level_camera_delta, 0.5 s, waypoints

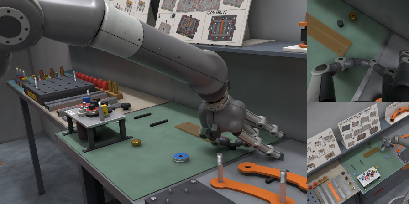R 182 372 842, 30 83 47, 88 -6 -46, 12, tips 0 -20 158, 30 118 163, 0 16 160, -30 118 163. Base. Camera 388, -2 27 96, 100 9 0

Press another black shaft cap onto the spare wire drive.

R487482507500502501488t500504498i500486509m500493497r500493506 B500500500
